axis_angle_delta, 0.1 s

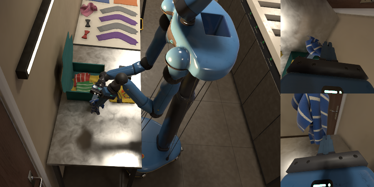R 517 126 219, 27 95 -14, 93 -23 28, 2. L 464 209 339, 53 25 -81, 73 34 59, 2. Base. Camera 388 1124 1653, -11 -61 -79, -99 0 13

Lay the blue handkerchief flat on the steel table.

right position: 0.3 -0.3 0.6; rotation: -0.89 0.43 0.17 1.5; gripper: 0.0
left position: 0.0 0.1 0.0; rotation: -0.37 -0.03 -0.93 1.3; gripper: 0.0
base: 0.0 0.0 0.0
